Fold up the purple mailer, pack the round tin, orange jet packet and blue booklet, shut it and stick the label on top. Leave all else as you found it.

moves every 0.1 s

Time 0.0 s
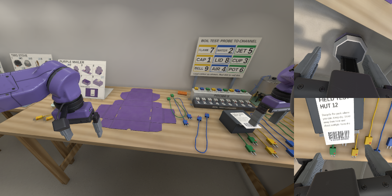C532 R632586334500600500599500514094e572518276 L447579310500600500599500513094e395529245 E493532

hold
R500497500 L500497500
R500491500e500491500 L500491500e500491500
R500481500e500482500 L500481500e500482500
R500471500e500473499 L500471500e501473500
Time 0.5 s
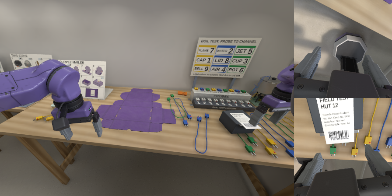C532 R632585334500600500599500514094e572518276 L447579310500600500599500513094e395529245 E493532

R500465500e500470499 L500465499e501469499
R500466500e500469499 L500466499e501469499
R500468500e500470499 L500468500e500469500
R500472500e500470500 L500472500e500471500
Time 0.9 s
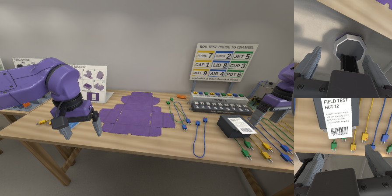C532 R632584334500600500599500514094e572518276 L447578310500600500599500513094e395528245 E493532

R500479500e500473501 L500479500e499474501
hold
hold
hold
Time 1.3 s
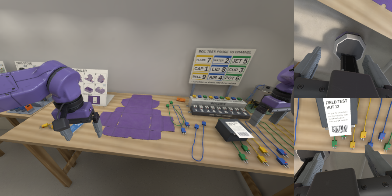C532 R632586334500600500599500514094e572518276 L447579310500600500599500513094e395529245 E493532

hold
hold
L500499501501500500500
L500499505503500501500
L500499511507500502500
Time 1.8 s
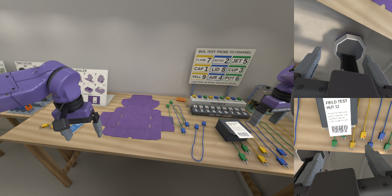C532 R632586334500600500599500514094e572518276 L447579311500600501599500513094e395529245 E493532

L501498518511500503500
L503496526516500504500
L505492534521501504500e500501504
L508488541526502503500
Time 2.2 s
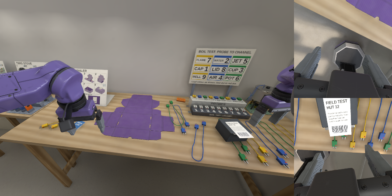C532 R632586334500600500599500514094e572518276 L448578317496599515599502513094e396528246 E493532

L511484544530503501500
L514482545531504497500
L515482542530506493500e491508498
L516483538527508488500e487511495
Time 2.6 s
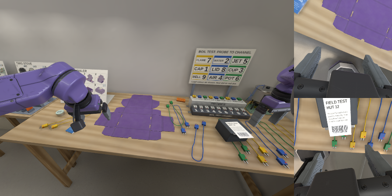C532 R632586334500600500599500514094e572518276 L451574331498590543599498510094e394530246 E493532

L516483534526510485500e484514492
L518482531525512481500e481516490
L520478527526513479500e479519489
L522473523527514476500e478520488
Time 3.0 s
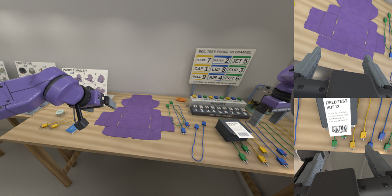C532 R632586334500600500599500514094e572518276 L457568341517574565598480496094e390534244 E493532

L523468517528514474500e477522487
L523462510528515472500e477524486
L522456503529516470500e478525485
L520449496530517470500e480525486
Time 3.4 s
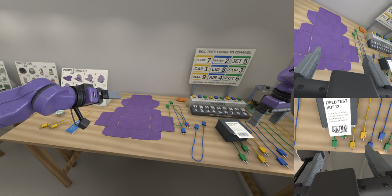C532 R632586334500600500599500514094e572518276 L464558345544545577587460473094e383540240 E493532

L516442495532517472500e484522489
L514437495535518477500e490515495
L516439492537521484500e495509501
L520449483536526491500e500504506
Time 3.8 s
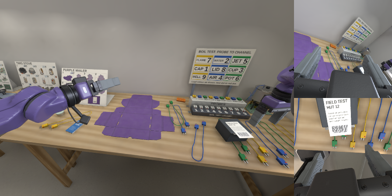C532 R632586334500600500599500514094e572518276 L469540345565504576569454444094e380545238 E493532

R500500500 L529466469532533499500e502500508
L537484453527540508500e504497509
L542505439520544517500e507494510
L540527432514545526500e509491510
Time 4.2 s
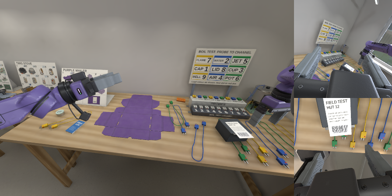C532 R632586334500600500599500514094e572518276 L478532333588486546542478412094e381545240 E493532

L531548432508543535500e510489510
L516565438503539543500e511488510
L498577449499533549500e511488510
L479582462497526554500e511489510
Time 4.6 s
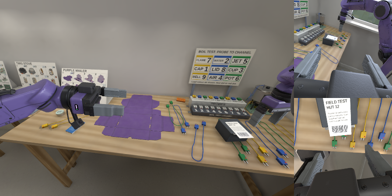C532 R632586334500600500599500514094e572518276 L486547314598521505507494400094e383542243 E493532

L462581476496518556500e511489509
L449575488497511557500e511490508
L439565498498505555500e511490507
L434553506500500553500e510491507
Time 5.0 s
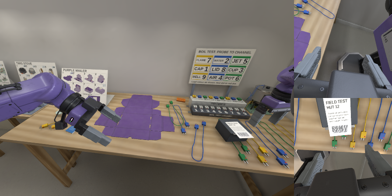C532 R632586334500600500599500514094e572518276 L474571308571570489495490401094e386539245 E493532

L432540512501496550500e510491506
L433529515503494545500e509492506
L438519516504493540500e508493505
L445511516505493535500e507494504
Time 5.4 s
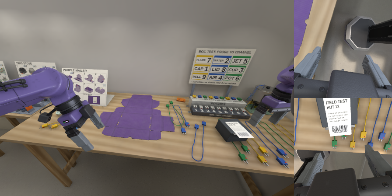C532 R632586334500600500599500514094e572518276 L454582311531595493504491400094e389537247 E493532

L453505514505493529500e506495504
L463501512505494523500e505496503
L473499509504495517500e503497502
L483499506
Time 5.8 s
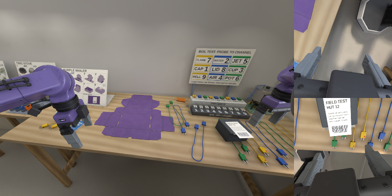C532 R632586334500600500599500514094e572518276 L442583315505600499512498401094e390536248 E493532

hold
hold
hold
L499500500500500501500
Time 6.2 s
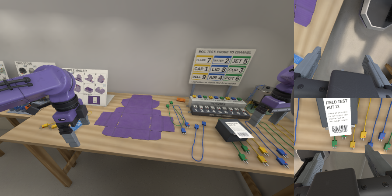C532 R632586334500600500599500514094e572518276 L439583316501600500514500401094e390536248 E493532

hold
hold
hold
R495500502500498501500
R487501505500493502500
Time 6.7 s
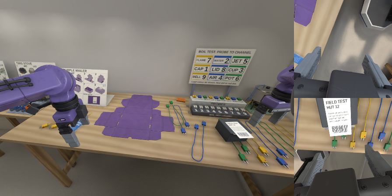C532 R632586334500600500599500514094e572518276 L439583316500600500513500401094e390535248 E493532

R474502509499487504500
R459503513498480507500
R443503517498472509500
R428502518498465511500
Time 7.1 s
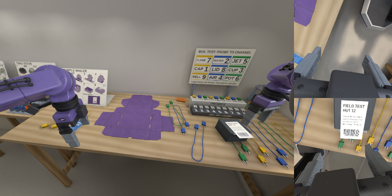C532 R622587337494600498595506531094e571517276 L439583316500600500513500401094e390535248 E493532

R413500517498458513500
R403500512497453514500
R400506503494452515500e497496493
R405517492489455514500e507500498
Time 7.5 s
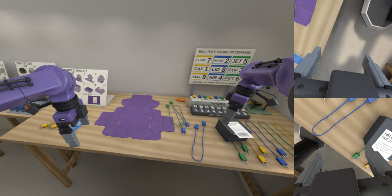C532 R595587341484598490570519569094e568516273 L439583316500600500513500401094e390535248 E493532

R413526481484459511500e517504503
R420528474483462509500e523506506
R425523470484462507500e526508507
R430516469487463505500e529509508
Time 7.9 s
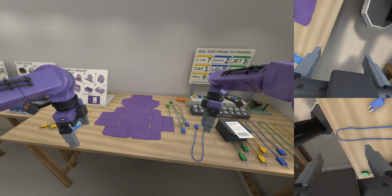C532 R569595335483593466534537586094e572517274 L439583316500600500513500401094e390535248 E493532

R436509469492464503500e531511508
R444502473497466501500e534513507
R451494477502468500500e535515506
R457486483507470500500e534516505
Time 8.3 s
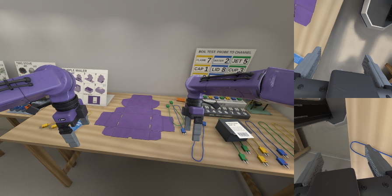C532 R551597326497590456500544590094e582520276 L439583316500600500513500401094e391535248 E493532

R463479488512473501500e533515503
R468474493516477502500e532515501
R475472497519482502500e531515500
R484473504521491502500e533519500
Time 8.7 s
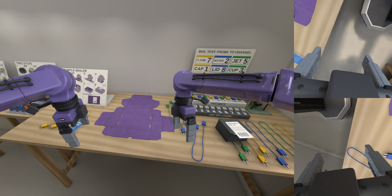C532 R540591323506595470475531592094e592525277 L439583316500600500513500401094e391535248 E493532

R494478511521501502500e534522501
R502483516520509503500e534525502
R507487517518512504500e531524501
R508490515514512504500e525520500
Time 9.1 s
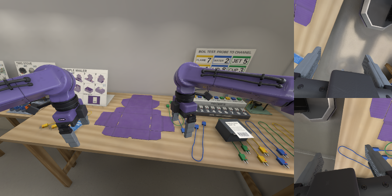C532 R539585327503600491478510597094e602531278 L439583316500600500513500401094e390535248 E493532

R507493512510510503500e518515499
Re510509500
R502498504503503501500
hold
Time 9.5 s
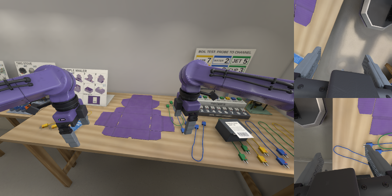C532 R541583330500600499486501599094e606535278 L439583316500600500513500401094e390535248 E493532

hold
hold
E501502
E510515
E523534
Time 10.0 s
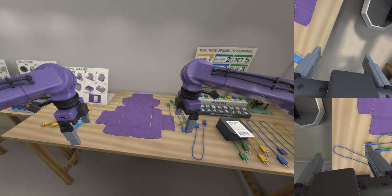C534 R543582329500600500488500599094e607535276 L441582317500600500512500401094e391535250 E493533

E533547
E529542
hold
hold
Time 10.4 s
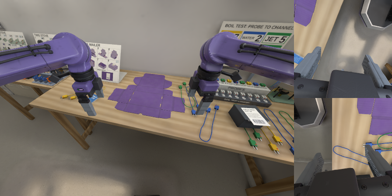C543 R554578326500600500499500600094e612531266 L451578325500600500501500400094e394531264 E500542

hold
hold
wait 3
B500500504
B500500514
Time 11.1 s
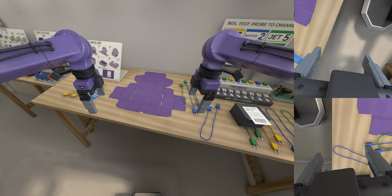C543 R554578326500600500499500600094e612531266 L452578326500600500501500400094e394531265 E500543

B500500527
R498499500 B500500541
L498500500 B500500553
L498500499 B500500563
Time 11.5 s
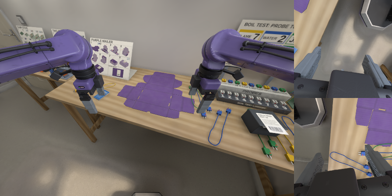C543 R554578326500600500499500600094e612531266 L452578326500600500501500400094e394531265 E500543

R498500500 B500500571
B500500577
L499499499 B500500582
B500500584
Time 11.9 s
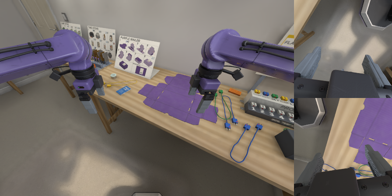C543 R554578326500600500499500600094e612530266 L451578325500600500501500400094e394531264 E500543

B500500584
B500500581
L500500500 B500500576
B500500568
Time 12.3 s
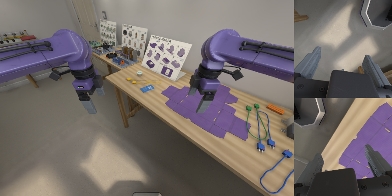C543 R554578326500600500499500600094e612530266 L451578325500600500500500400094e394531264 E500543

B500500559
L501500500 B500500549
B500500537
B500500524
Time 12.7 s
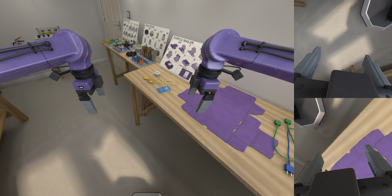C543 R554578326500600500499500600094e612530266 L451578325500600500501500400094e395531264 E500543

R502500499 L502500500
B507500502
B519500499
L501500502 B535500500
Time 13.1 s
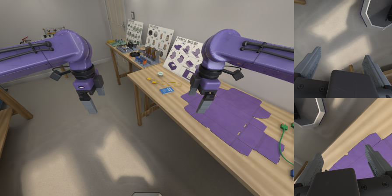C543 R554578327500600500499500600094e612531268 L452578326500600500501500400094e394531266 E500543

B547500500
B557500500
R500501503 L500501503 B563500500
B567500500
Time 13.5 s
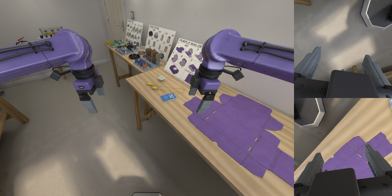C543 R554578326500600500499500600094e612530266 L452578325500600500501500400094e395531265 E500543

B567500500
B562500501
B554500501
B544500501
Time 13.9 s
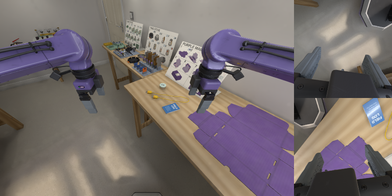C543 R554578326500600499499501600094e612530265 L452578325500600499501499400094e395530263 E500543

B531500500
B516500500
B505500496
B500500489
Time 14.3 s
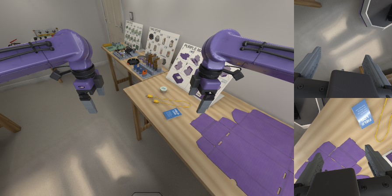C543 R554578326500600499499501600094e612530265 L452578325500600499501499400094e395530264 E500543

B499500478
R502500500 L501500501 B500500466
L502501502 B500500455
B501500446
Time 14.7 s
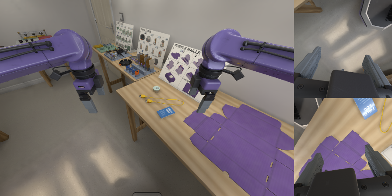C543 R554578326500600500499500600094e613530266 L452578326500600500501500400094e395530265 E500543

B500500438
L501499499 B501500431
R501500499500501500500 B500500424
B501500419
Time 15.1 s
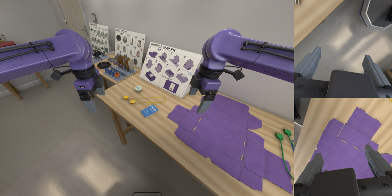C543 R555578326500600500499500600094e613531266 L452578326500600500501500400094e395530265 E500543

B501500415
B501500414
L501500500 B501500413
B501500414
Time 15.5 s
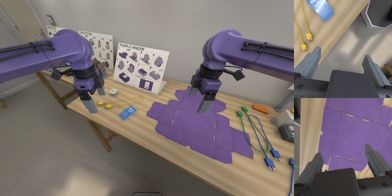C543 R555578326500600500500500600094e612531265 L452578326500600500501500400094e395530265 E500543

B501500415
B500500419
B500500424
B501500431
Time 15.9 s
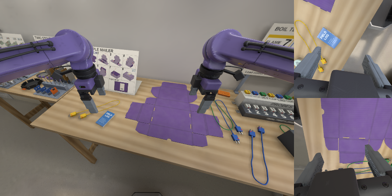C543 R555578326500600500500500600094e612531265 L452578326500600500500500400094e395530265 E500543

L499499499 B501500438
B501500447
B500500456
R499500500 L499500499 B500500467
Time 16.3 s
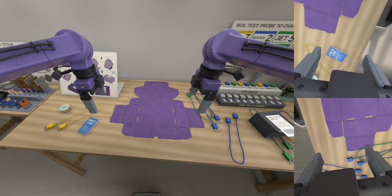C543 R555578326500600500500500600094e612531265 L452578326500600500500500400094e395530265 E500543

B500500477
R498500500 L498500499 B500500489
R498500501500499499500
hold
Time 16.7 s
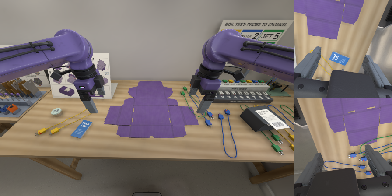C543 R554578326500600500500500600094e612530266 L452578326500600500501500400094e395530265 E500543

L499500499
hold
hold
hold
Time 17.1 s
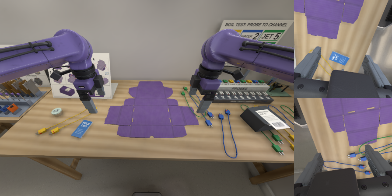C543 R554578326500600500499500600094e612530266 L452578326500600500500500400094e395530265 E500543

hold
R498512519500503500480 L507512520500498500480
R496524539500505500460 L516524539500495500460
R494536558500508500473 L523535558500493500500
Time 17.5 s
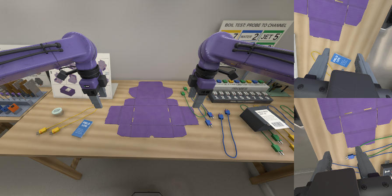C543 R554581333500600500502500600053e610531269 L454581332500600500503500400054e397531269 E500543

R494541567500509500479e470515544 L526541567500492500475e541513550
R494543569500509500500e468520545 L527542569500492500500e545519550
R493542567501509500479e465524545 L527541567501492500480e548524549
R493542566501509500500e461527544 L527541567501492500500e553529547
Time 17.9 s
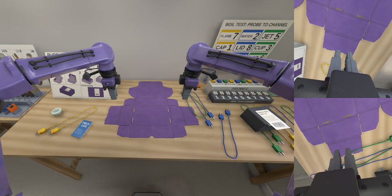C543 R552594352501600498511501599012e600535282 L462593352500600498512498401013e410535283 E500543

R493543565502509500488e458531542 L527543566502492500487e556534544
R494550559502508500500e460535538 L524550561502493500500
R495558550502507500500e466539532 L521558552502494500500
R497566534 L514567536
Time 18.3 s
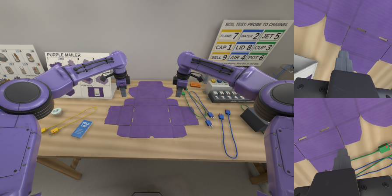C543 R550609369500600499520501598000e588545294 L469608370500600499519499402000e427546296 E500543

R498569519 L508571521
R500557508 L504559510
R500540503 L501541504
R500522501 L500523502
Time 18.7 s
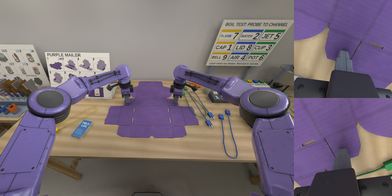C543 R549626373501600499521500598000e584554298 L470626373500600499520500402000e432556300 E500543

R500512500 L500512500
L500506500
hold
R500505500499500500500
L500506500499500500500
hold
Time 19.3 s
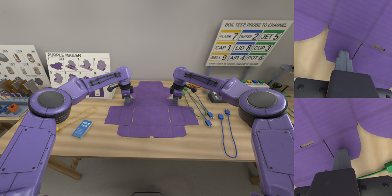C543 R549627374500600500521500598000e584555300 L470627374500600501520501402000e432557301 E500543

hold
R498504495 L498505495
R497504489 L497504489
R494504480 L494504481
R492504473e517490491 L492504473e472487491
